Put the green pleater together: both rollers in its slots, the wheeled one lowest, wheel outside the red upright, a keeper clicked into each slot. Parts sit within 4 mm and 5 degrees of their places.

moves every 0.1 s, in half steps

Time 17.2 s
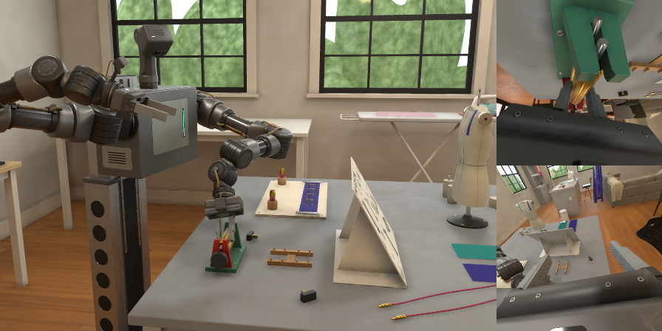C512 R454533545595532498498498400110e328529543 L482633595507579438597481486027e522574681

L500496500500500500500
hold
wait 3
L501500502500500500515
hold
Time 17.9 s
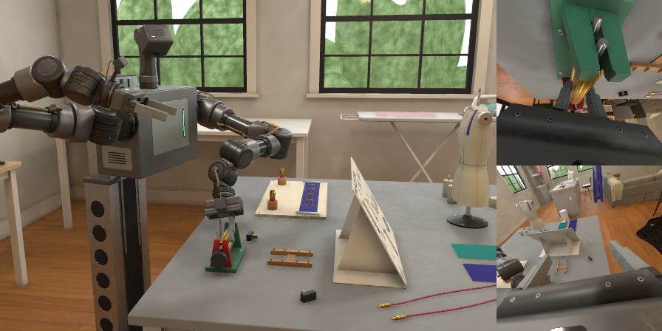C512 R454533545595532498498498400110e328529543 L482633595506579438597481486027e522574681

hold
hold
L499496503500500500520
L495480504
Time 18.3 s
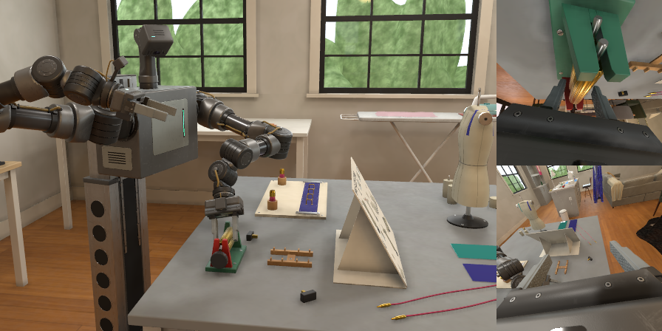C512 R454533545595532498498498400110e328529543 L482633595507579439597481486056e522574681

L496460510503496503500
L510444528508482510500
L528442547513464521500e518416497
L540454561518448527500e520388501
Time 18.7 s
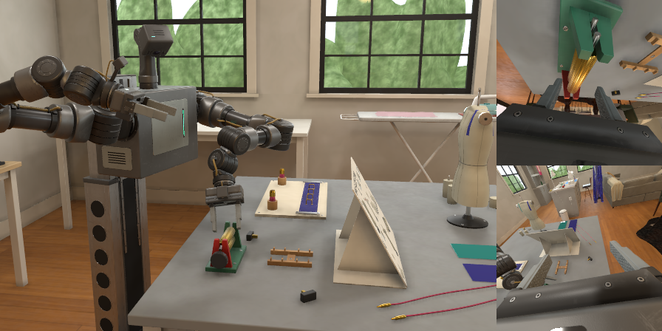C512 R454533545595532498498498400110e328529543 L483624600508581443599487496062e524564680

L542466569520440528500e515370500
L538478575522434528500e505370502
L535486579521432526500e500380506
L532492582521430524500e494396507
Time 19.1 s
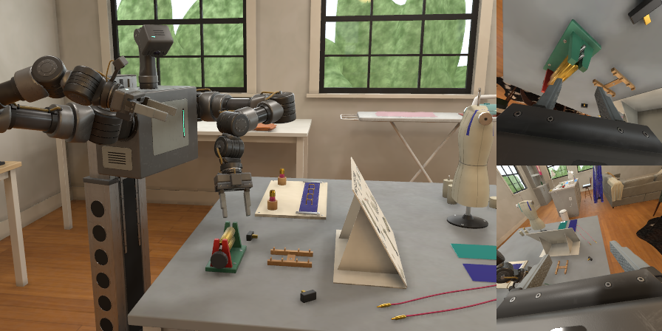C512 R454533545595532498498498400110e328529543 L490619613513590458593504536062e526540681

L528498584519430520500e489412505
L522506586520428518500e487436501
L518514586519428514500e482446494
L512528582517426510500e487472490
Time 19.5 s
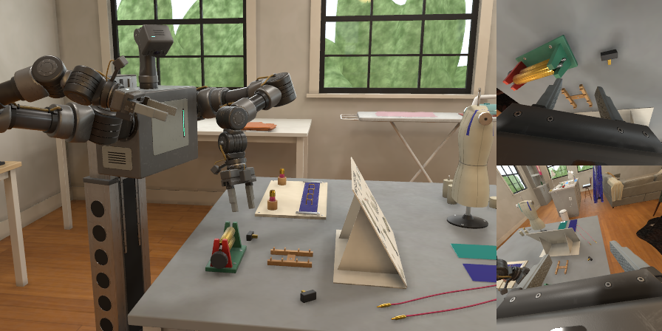C512 R454533545595532498498498400110e328529543 L495619630517596476565507575062e524526681

L509540574516430507500
L505558560515438505500e490522476
L505566543512450502500e488526470
L505560522507470501500e490524476
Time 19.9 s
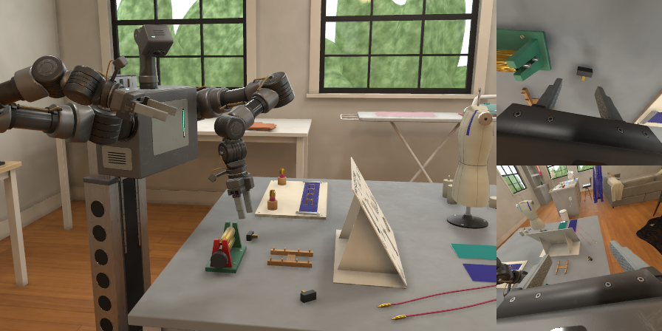C512 R454532545595532498498498400110e328529543 L496629642520598493529501596062e522528677

L504544509
L502524504500498500500
L501508502
hold
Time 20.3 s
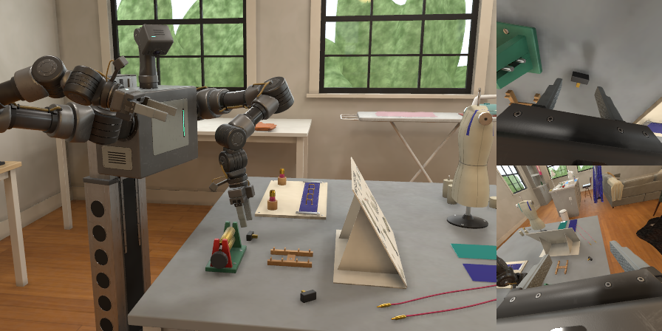C512 R454533545595532498498498400110e328529543 L497635643520598495523500597062e521532676

hold
L500502500
L504516500500502500500
L509532501
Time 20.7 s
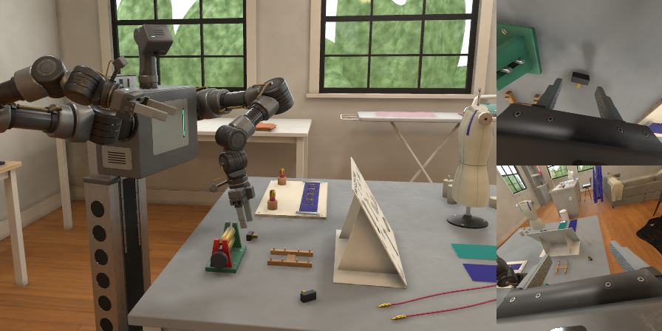C512 R454533545595532498498498400110e328529543 L497637643520598495524500597062e522533676

L512548502500504500500
L513552501
L511546500
L508534499
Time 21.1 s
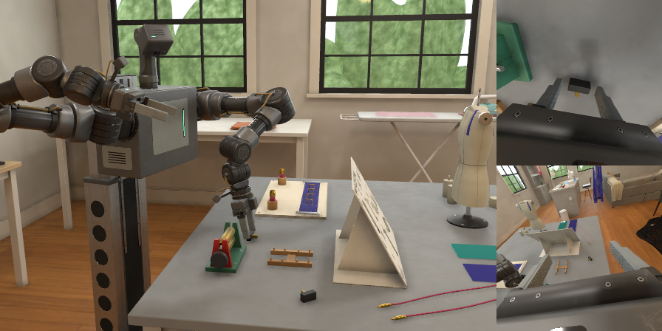C512 R454533545595532498498498400110e328529543 L499646643520598495526500597062e523541676

L504518498
L500508500
hold
hold
hold
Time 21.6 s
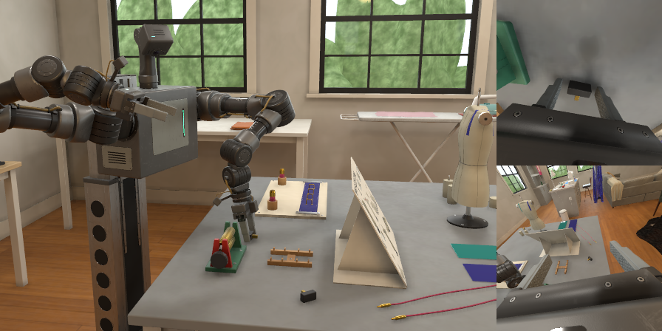C512 R454533545595532498498498400110e328529543 L499648643520598495526500597062e523543676

L501498502500500500465
hold
hold
L500500500
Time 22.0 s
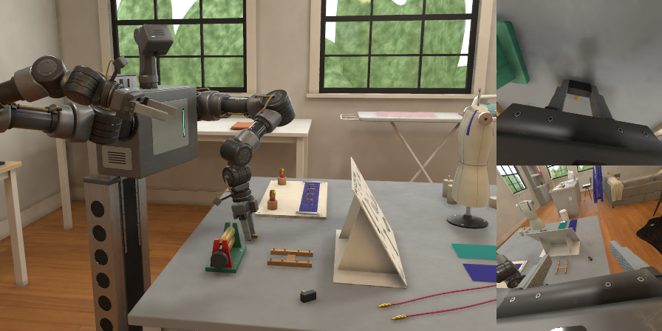C512 R454533545595532498498498400110e328529543 L499648643520598495526500597039e523543676

hold
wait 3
L499474498498498501500
L498450496493494503500
L496440491477478507500
